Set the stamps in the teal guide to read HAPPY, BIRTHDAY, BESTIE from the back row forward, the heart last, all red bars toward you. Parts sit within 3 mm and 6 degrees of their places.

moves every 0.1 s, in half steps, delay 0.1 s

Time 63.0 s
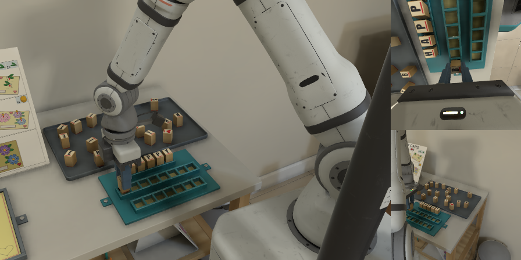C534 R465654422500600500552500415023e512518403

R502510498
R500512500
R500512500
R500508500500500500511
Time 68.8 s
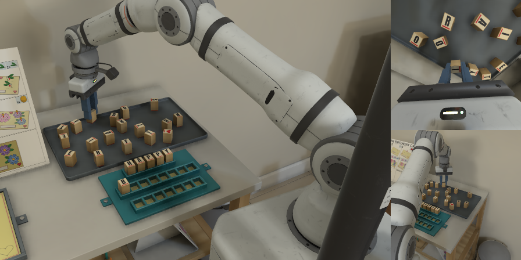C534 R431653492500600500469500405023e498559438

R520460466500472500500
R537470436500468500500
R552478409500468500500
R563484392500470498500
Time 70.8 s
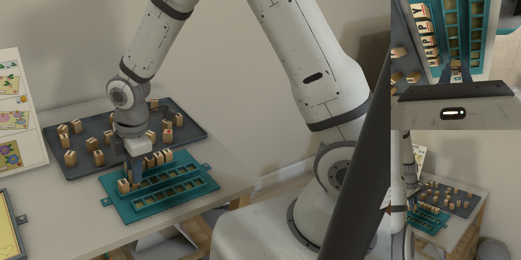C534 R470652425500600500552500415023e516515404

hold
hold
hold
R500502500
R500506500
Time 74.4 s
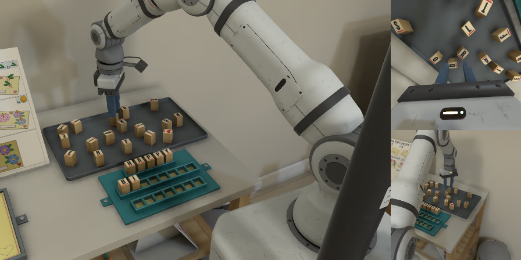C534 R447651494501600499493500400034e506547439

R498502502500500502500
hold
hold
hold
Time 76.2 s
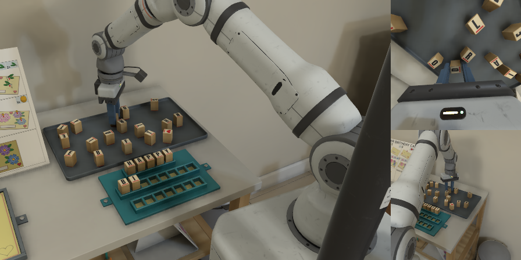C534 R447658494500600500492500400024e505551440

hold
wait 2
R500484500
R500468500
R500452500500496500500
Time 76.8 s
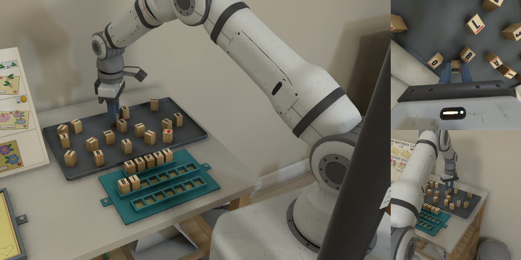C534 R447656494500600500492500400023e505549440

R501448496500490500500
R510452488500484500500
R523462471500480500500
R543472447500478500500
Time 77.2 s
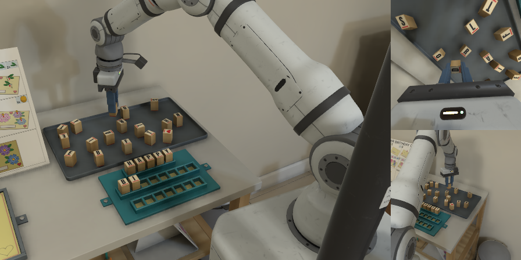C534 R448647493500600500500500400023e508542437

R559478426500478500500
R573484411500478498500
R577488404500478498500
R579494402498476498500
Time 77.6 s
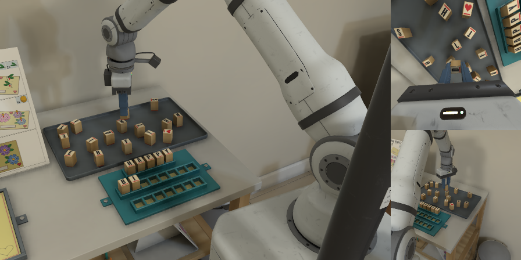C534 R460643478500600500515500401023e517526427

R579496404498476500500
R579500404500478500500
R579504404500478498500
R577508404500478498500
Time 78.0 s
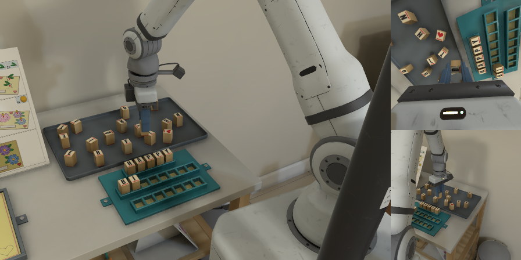C534 R477643458499600501531501405023e526514416

R574510409498478498500
R561512425498478500500
R545516445498478500500
R525526471500484500500
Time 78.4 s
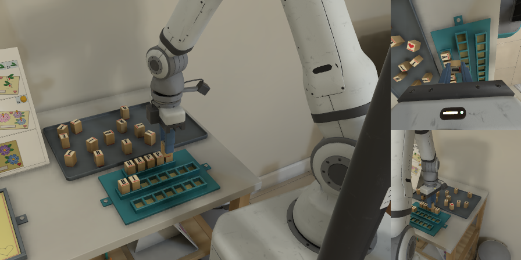C534 R490645441500600500546500411023e531509409

R510534488500490498500
R502532498
R500526500500498500500
R500514500
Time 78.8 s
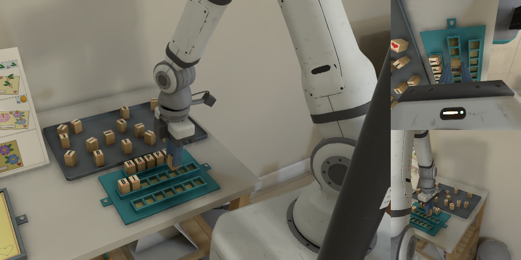C534 R493651438501600500552500414023e528511412

R500508500
hold
hold
hold
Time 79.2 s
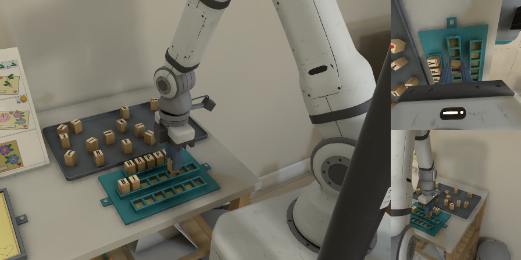C534 R493653438500600500552500415023e527512412

hold
R500504500
R500508500
R500510500
R500512500
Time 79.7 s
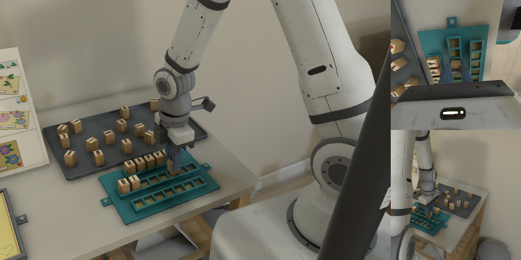C534 R493654439500600500552500415023e526513413

R500512500
R500512500
R500510500
R500510500500500500511
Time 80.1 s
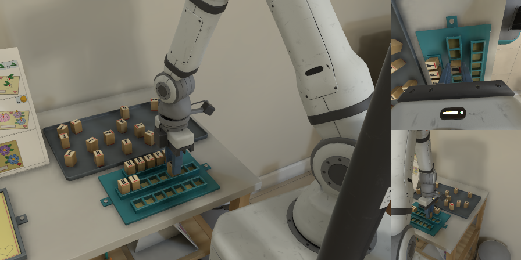C534 R493656439500600500552500415023e525514414

hold
hold
hold
hold
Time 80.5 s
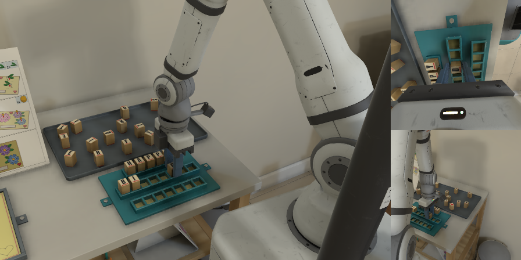C534 R493657439500600500552500415034e524514415

hold
R500500500
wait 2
R500482500
R500464502
R494458509
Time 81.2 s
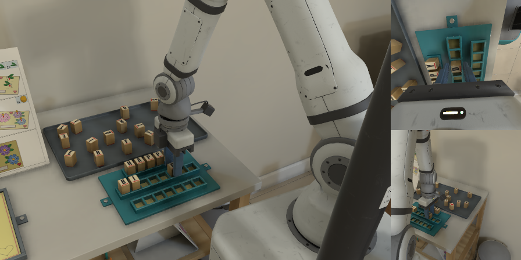C534 R492654439500600500552500415034e526513413

R482468522500496500500
R460478548500492500500
R442482572500490500500
R429488589500490500500
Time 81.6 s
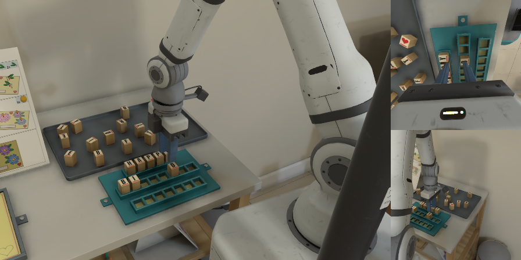C534 R485648447500600500556500417034e526513415

R424492594500488500500
R422496594500488500500
R423500596500488502500
R423506596500488502500
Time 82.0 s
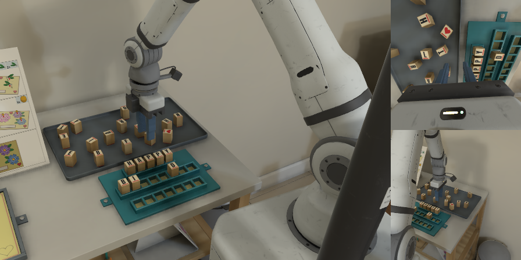C534 R470647467500600500562500422034e519522424

R422510594500488502500
R432514584500490500500
R444516570502492500500
R464514546
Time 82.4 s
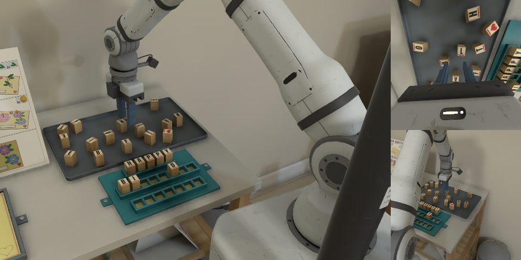C534 R456650484501600499568499427034e511536434

R482510522
R495506507500500502500
hold
hold
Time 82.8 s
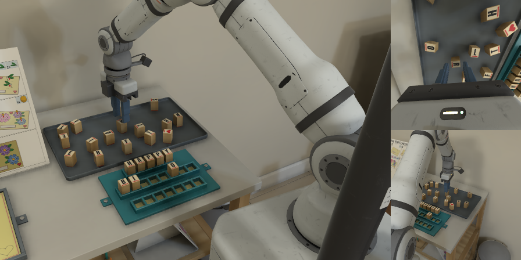C534 R453652487500600500568500427034e509539435

R500500498
hold
hold
R500508500
R500516500500502500500
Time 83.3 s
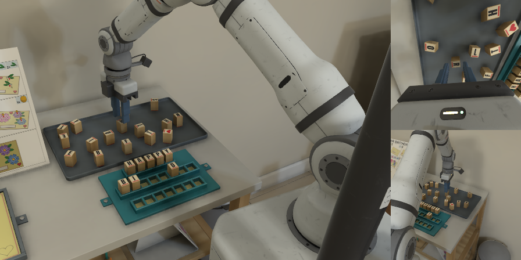C534 R453652487500600500568500427034e509539435

R500526498
R500528498
R500522498
R500512500
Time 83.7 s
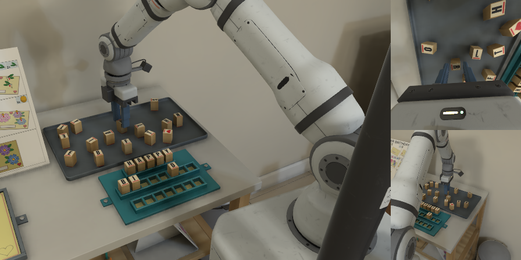C534 R453657486500600500568500426034e508542437

hold
hold
R500500500500500500480
hold
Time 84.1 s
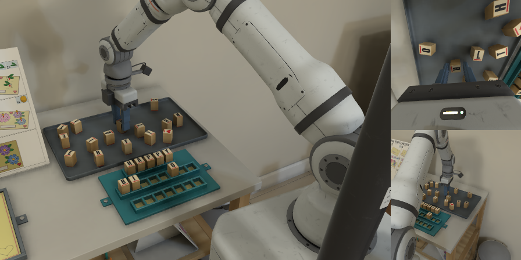C534 R453658486500600500568500426034e508543437

hold
hold
hold
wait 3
R500484500
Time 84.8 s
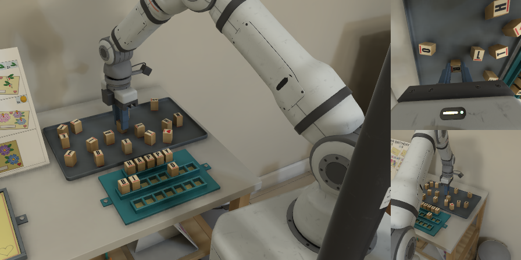C534 R453658486500600500568500426023e508543437

R500468500500498500500
R500452500500484500500
R502450498500466500500
R504454489500440500500
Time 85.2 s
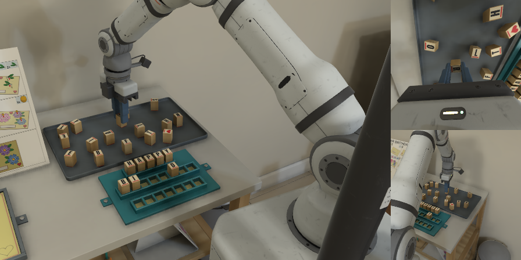C534 R453650486500600500576500435023e510538435

R510462476500418500500
R518472454500406500500
R526480434498404500500
R532486421498404500500
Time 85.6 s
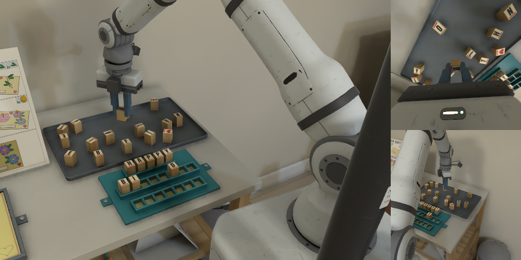C534 R456644478500600500600500491023e513530429

R533490416500404500500
R533492414500404500500
R535494414498406500500
R535498414498406498500
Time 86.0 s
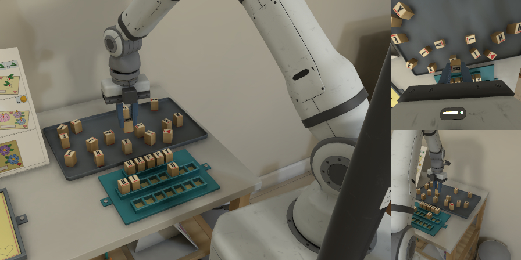C534 R462642463500600500588500548023e517523422

R533500414500404500500
R533504414500404500500
R533504414498404500500
R533508416498404498500
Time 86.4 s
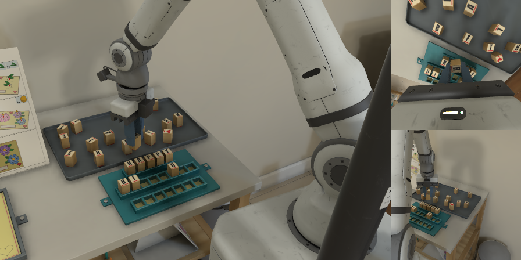C534 R470643443500600500531500595023e521514410

R531508419500404500500
R526512434500406500500
R519516452498412500500
R509526474498432500500
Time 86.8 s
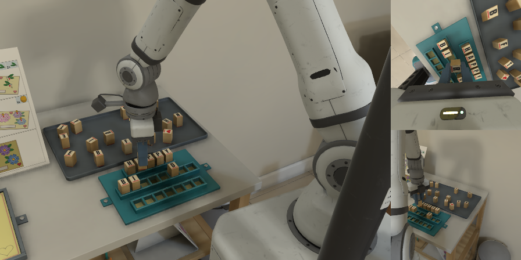C534 R475645431500600500473500596023e523511405

R504532489500456500500
R502532498500480500500
R500526500
R500514500
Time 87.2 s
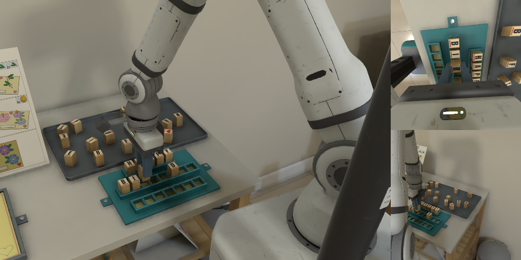C534 R476652428500600500448500585023e519514406

R500506500
hold
hold
hold
R500502500
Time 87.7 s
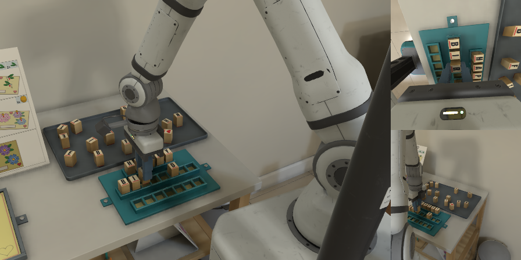C534 R476653428500600500448500586023e519514406

R498506502500498500500
R498510502
R500512500
R502512498
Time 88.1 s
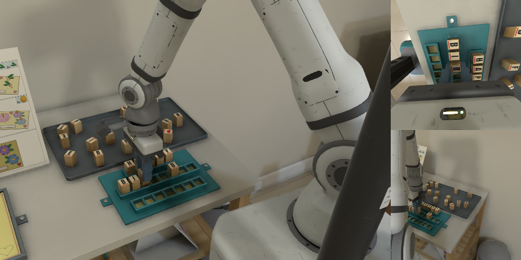C534 R476654429500600500447500585023e517515407

R500512500
R500512500
R500512500
R500508500500500500511
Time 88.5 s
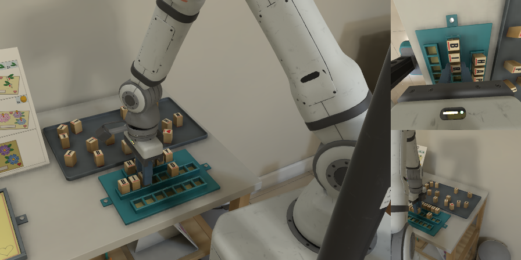C534 R476657428500600500447500585023e516517408

R500504500
hold
hold
hold
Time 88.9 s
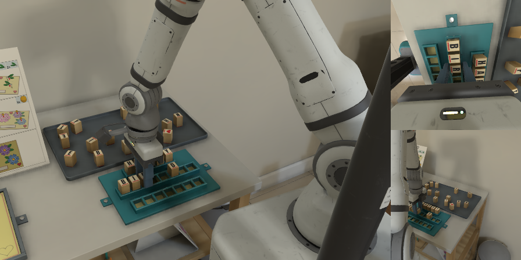C534 R476658428500600500447500585034e515517408

hold
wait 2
R500480500
R498464502
R489460508500506502500
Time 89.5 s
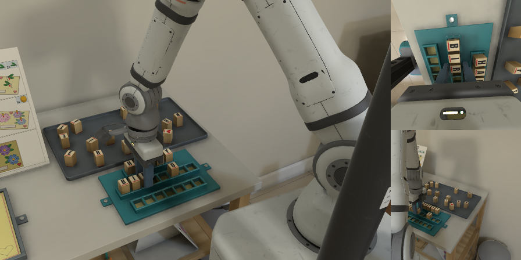C534 R476655428500600500447500585034e517515407

R475468519498512502500
R446478539499522504500
R423484557497532507500
R406490573497538507500
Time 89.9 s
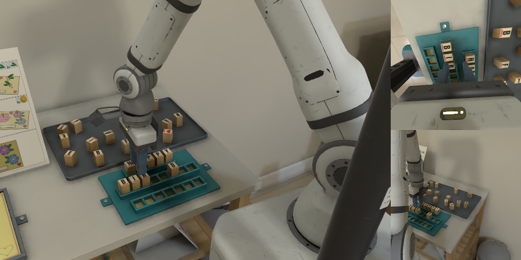C534 R470649432498600499455500589034e518515407

R399492580497538507500
R395494581498538509500
R395496581500540508500
R395500581500540510500
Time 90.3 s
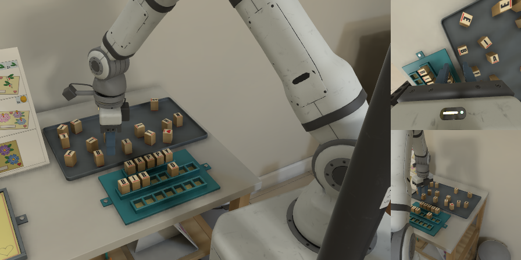C534 R450648448493600498480501598034e511523415

R393504581502540510500
R393508581502538510500
R397510581501538508500
R410514572501532508500
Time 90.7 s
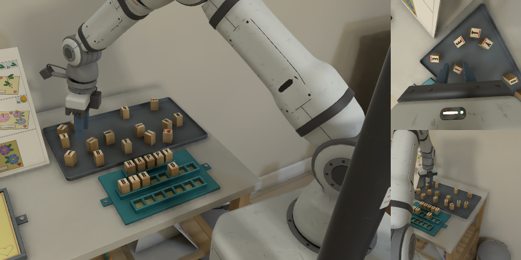C534 R426648466487599501511500599034e499542425

R426516561503524507500
R452514538503514506500
R475510519
R491504506
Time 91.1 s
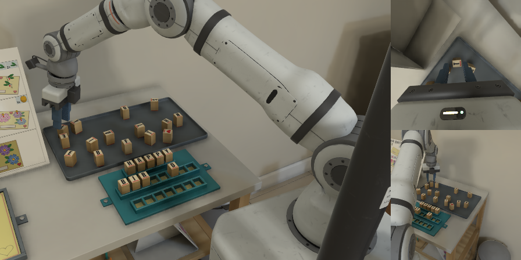C534 R413651477484599504526500597034e493554429

hold
R500502500500500500500
hold
R500500500
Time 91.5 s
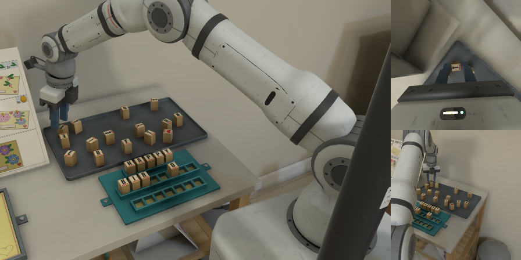C534 R412652477483599504526500597034e493555429

hold
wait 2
R500508500
R500516500
R500524500500502500500
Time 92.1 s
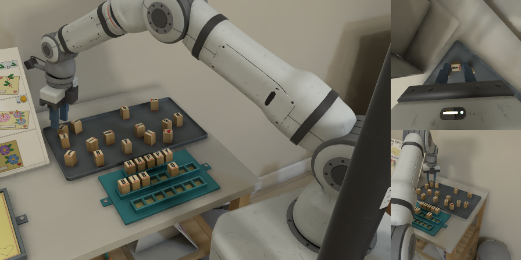C534 R412653477483599504526500597034e493556429

R500526500
R500520498
R500512498
hold
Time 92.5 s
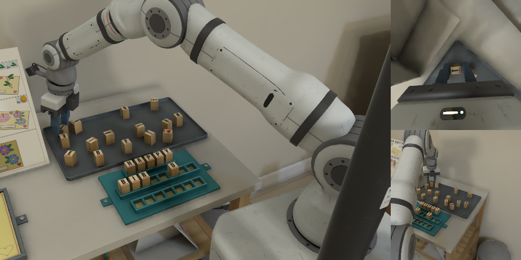C534 R412657477483599505527500596034e492558429

hold
R500500500500500500480
hold
hold
hold
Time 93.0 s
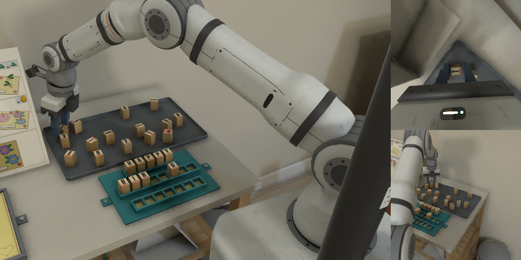C534 R412658477483599505527500596024e492558429

hold
hold
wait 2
R500484500
R500468500
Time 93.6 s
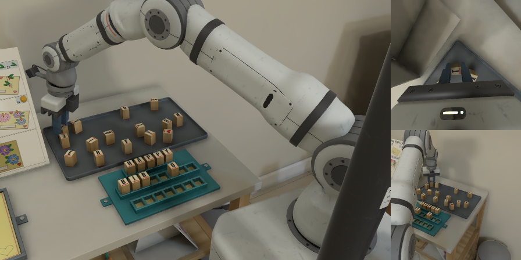C534 R412657477483599505527500596023e492558429

R500454500
R504450499500502500500
R513454493500514500500
R529464482500530500500
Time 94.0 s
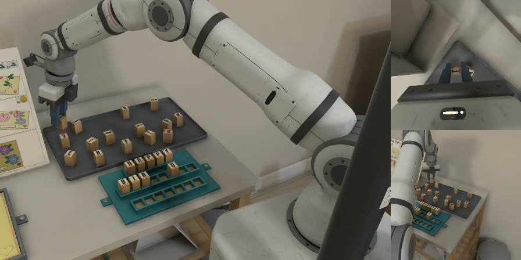C534 R413647477483598505530500595023e494552428

R556474465500554500500
R579480453500572498500
R595484441500582498500
R600490436500586498500
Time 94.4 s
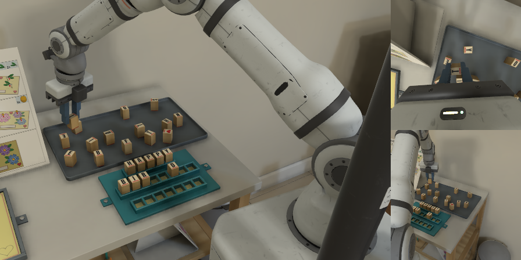C534 R427643468487598512569500572023e502535421

R603494434500586498500
R606494435500586498500
R606498435500586498500
R603500434502586498500
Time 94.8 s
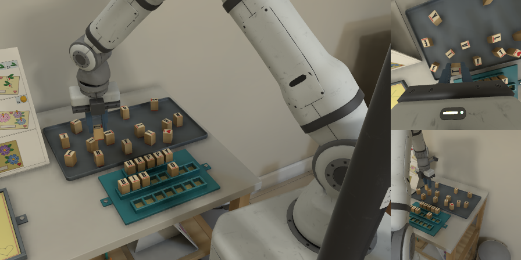C534 R446642457495598517596501527023e509525414

R603504434500586498500
R603506434500586498500
R603508434500586498500
R598508437500586498500
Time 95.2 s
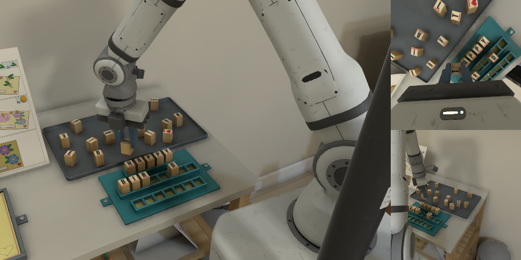C534 R470644442506598516592500461023e519514405

R581512446500584498500
R560516460500580498500
R532526478500560498500
R512532490500540500500
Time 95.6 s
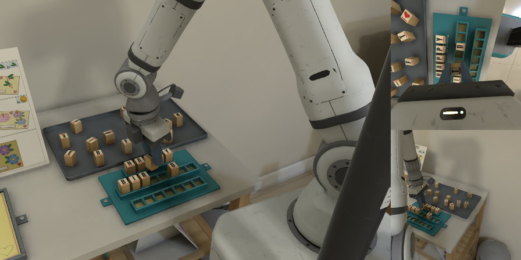C534 R483647433514598510559500420023e521512404

R504532497500520500500
R500526500
R500516500
hold
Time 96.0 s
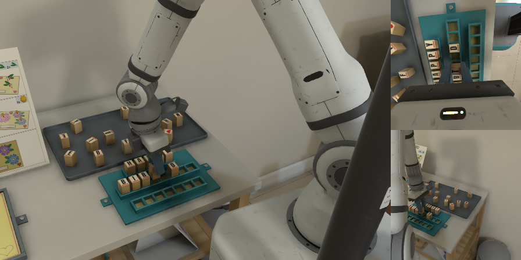C534 R483653433515598509552500415023e517515406

R500502500
R500500500
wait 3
R500504500
R502508500
